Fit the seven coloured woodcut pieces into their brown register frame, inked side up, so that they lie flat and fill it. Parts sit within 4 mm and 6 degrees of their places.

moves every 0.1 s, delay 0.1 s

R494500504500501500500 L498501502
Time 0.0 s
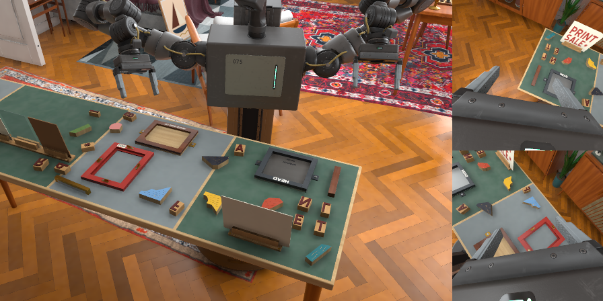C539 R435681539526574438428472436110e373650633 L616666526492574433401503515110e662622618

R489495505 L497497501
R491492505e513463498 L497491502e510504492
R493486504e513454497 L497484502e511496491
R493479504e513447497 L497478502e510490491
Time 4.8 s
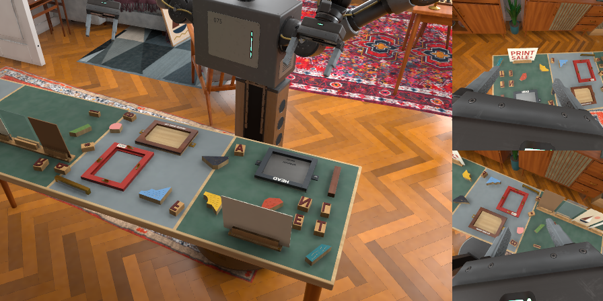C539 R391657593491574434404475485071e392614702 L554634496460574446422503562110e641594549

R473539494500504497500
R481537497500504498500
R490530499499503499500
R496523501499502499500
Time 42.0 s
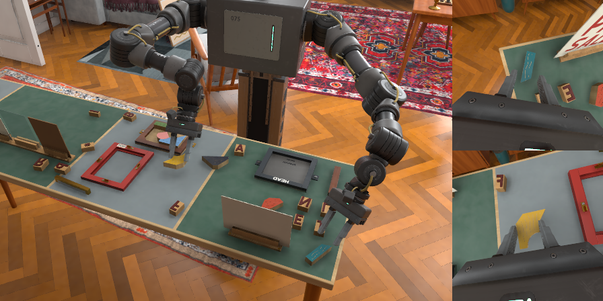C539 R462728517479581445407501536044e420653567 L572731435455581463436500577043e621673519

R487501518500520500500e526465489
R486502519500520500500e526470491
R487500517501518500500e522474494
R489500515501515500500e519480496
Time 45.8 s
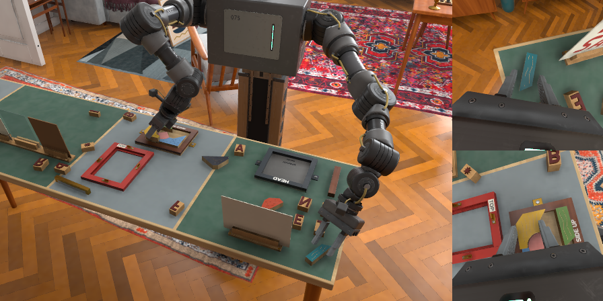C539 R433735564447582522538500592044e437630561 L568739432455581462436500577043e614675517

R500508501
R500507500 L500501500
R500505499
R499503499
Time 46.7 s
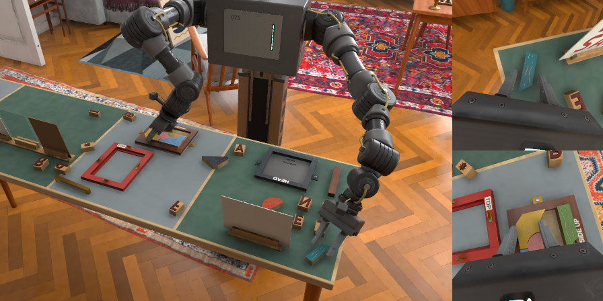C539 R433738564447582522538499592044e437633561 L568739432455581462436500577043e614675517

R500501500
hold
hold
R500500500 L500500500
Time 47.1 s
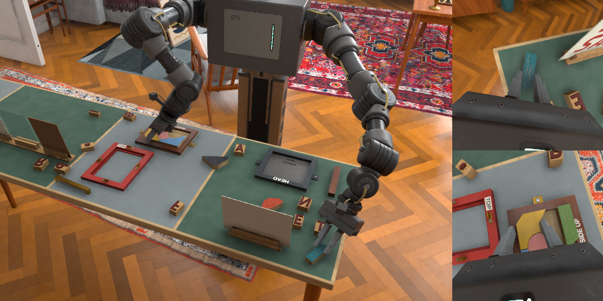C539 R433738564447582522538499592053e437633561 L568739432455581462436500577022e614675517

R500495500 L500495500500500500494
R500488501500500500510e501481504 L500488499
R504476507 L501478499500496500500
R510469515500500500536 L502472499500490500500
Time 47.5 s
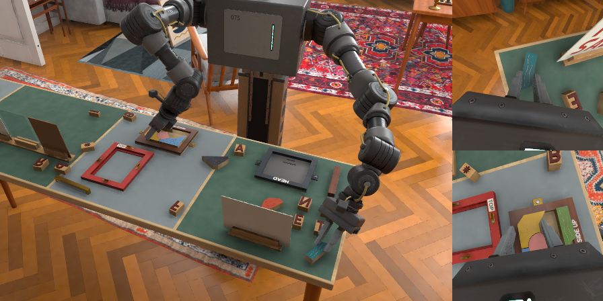C539 R433734564447582522538500592057e437631561 L568736432455581462436500577022e614674517

R517476526 L502476500500486500500
R522487534500501500528 L502483499500483500500
R521495532 L501489498500482500500
R516498526500500500507 L502492498500483500500
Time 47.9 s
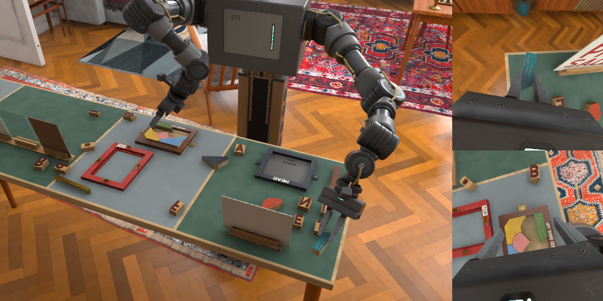C539 R441724576447582522538500592105e439622563 L569726432464581453420500561022e620672519

R511500518e511494498 L501496499500487500500
R507501511 L501498499500491500500
R504501505 L500499500500495500500
hold
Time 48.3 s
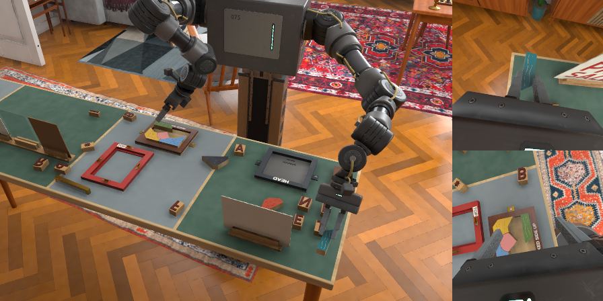C539 R445724582447582522538500592110e444622562 L570724431473581448411500546022e621673519

hold
hold
R500501501 L500501500
hold
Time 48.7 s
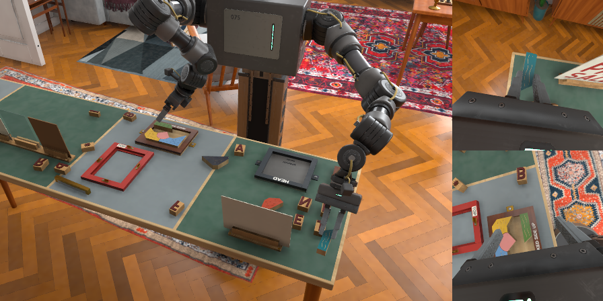C539 R446724582447582522538500592110e444622561 L569724431474581447411500545022e621673519

hold
B500500505
B500500514
B500500525
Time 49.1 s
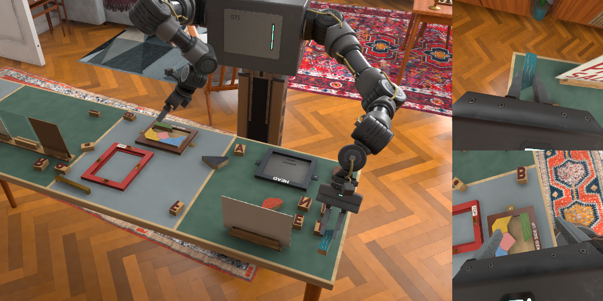C539 R446724582447582521537500593110e444622561 L571724431474581447410500544022e622673519

L502501500 B500500535
L503501500 B500500544
R501501499 B500500552
L501501501 B500500559
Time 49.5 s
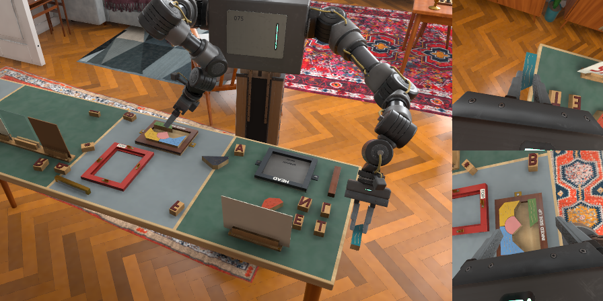C539 R454724572445582515527500596110e453622552 L596724436480581445406500534022e634673528

B500500565
L496495506 B500500572
L489487512499500499500 B500500576
B500500577
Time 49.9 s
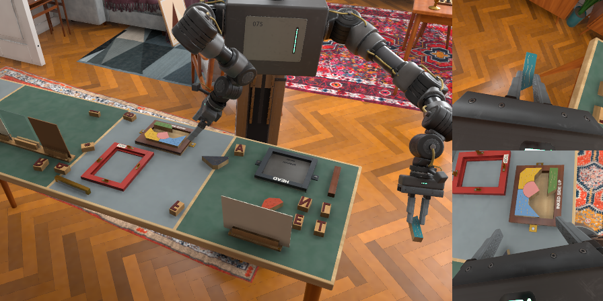C539 R474724553441581505507499600110e469622538 L641728450491581443401498513022e656673550

B499500579
L493498504 B499500581
L500508500 B500500580
L500507500 B501500579
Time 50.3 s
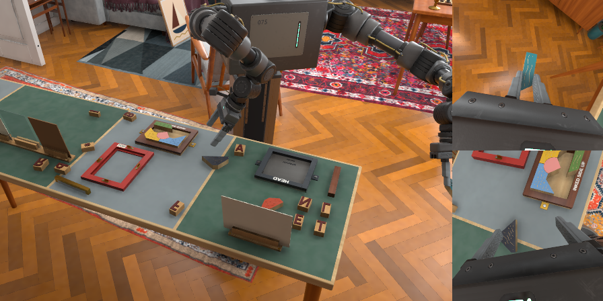C539 R492724544444582490483500599110e494622525 L679723482506580441401501490022e675673582

B500499577
B499499572
L490494504 B499499563
L493499501501500500500 B500499555
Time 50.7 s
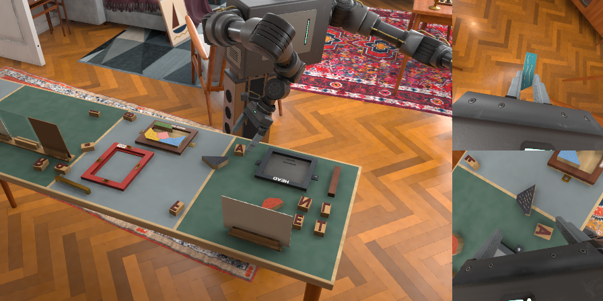C539 R517723537447582478462500592110e523622518 L712724518519580444405500468022e686673615

B500499548
L497503498 B501499541
B501499531
R495501500 B500499520
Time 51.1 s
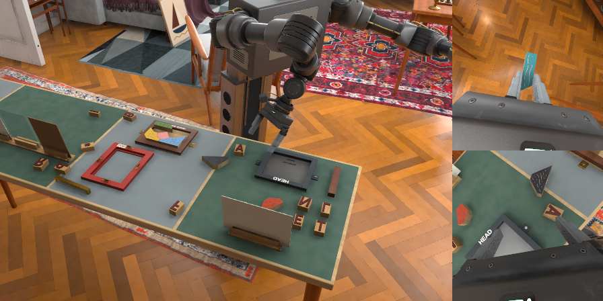C539 R533724535450582471449500586110e542622518 L728725543526581447411500455022e688673637

L493499500 B500499510
R496503498 L494500498501501501500 B497499502
L495501498 B489499499
B476499498
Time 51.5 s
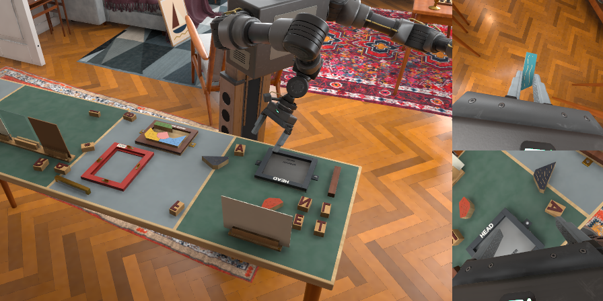C539 R535724535451582470447499585110e547622518 L730724549527581448412500453022e688672643

R496500502 B464499497
B454500495
B445500495
L490495497 B438500496
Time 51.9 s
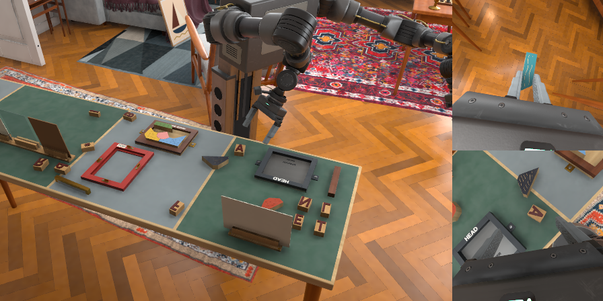C539 R525723548451582469446500584110e539622529 L720723564527581448412499453022e680673656

L501508501 B434500497
L514509503 B435501496
L521517506499499502500 B439501497
L515513503 B442501499
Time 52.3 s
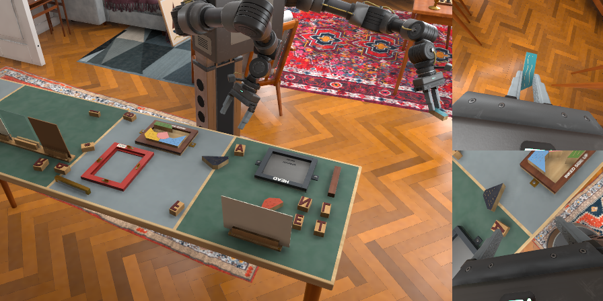C539 R506724571452582469446500584110e526622554 L701722585527581448412500453022e662673676

L501500498 B448500501
L493493496 B456501500
B467501498
R503502498 B478501499
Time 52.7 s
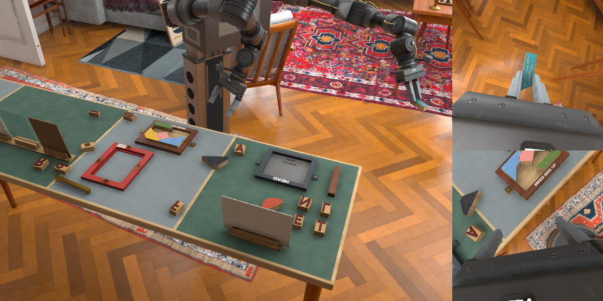C539 R493723588452582469446501584110e513622573 L689722603528580448412500453022e649673694

B490501502
B498501500
B500501494
B500501485
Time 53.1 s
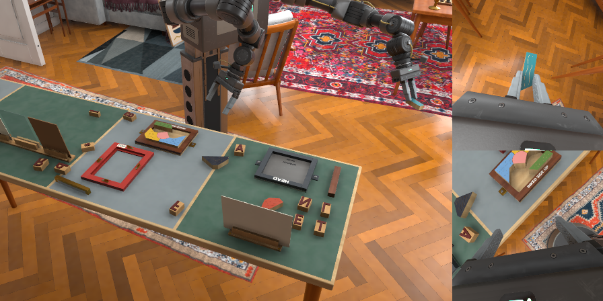C539 R493724591451582469447500585110e509622578 L688724605527581448412499453022e645673698

B500501477
R499501500500501500500 L499500500 B500501470
L500502499 B500501463
B500501456
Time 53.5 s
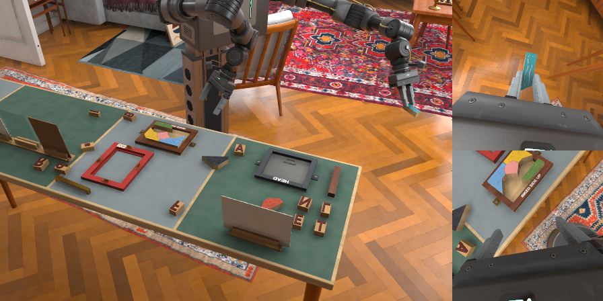C539 R484724592449582473454500589110e500622577 L679724591523581446408499460022e645673689

R498501500 B500501450
L498500499 B500501444
B500501439
B500501435
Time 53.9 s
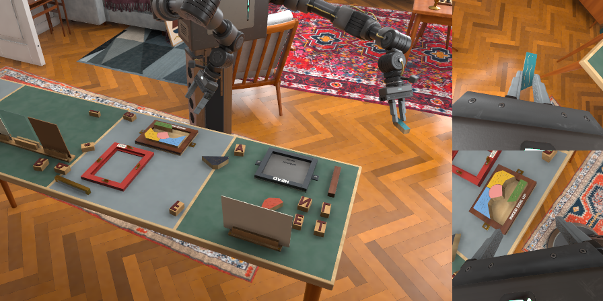C539 R466723595445582482469500595110e482622577 L659724562514581443403500475022e641673666

B500501431
L499500500 B500501425
B500501422
B501501420
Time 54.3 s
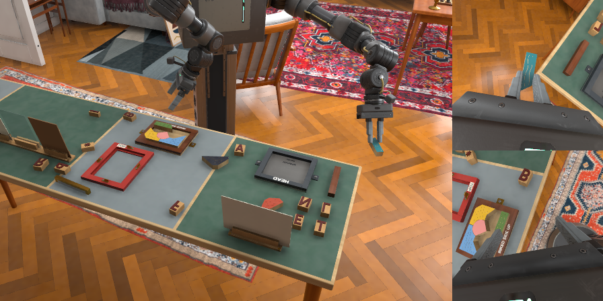C539 R444723603443582494490500599110e456622583 L626724530502581441400499496022e630673637

R499502501 B501501419
L500501500 B500501416
B500501415
L499500500 B501501417
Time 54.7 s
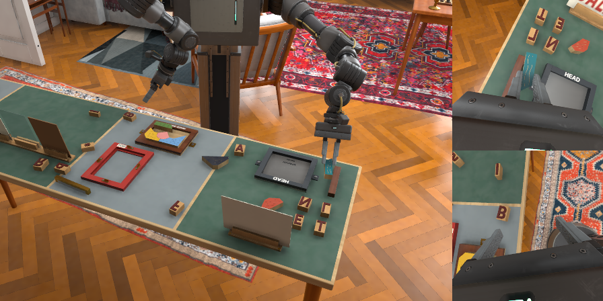C539 R421724619443582508515500599110e428622596 L579724503487581443402499521022e610673605

B501501416
B501501417
B500501420
L501500501 B500501421
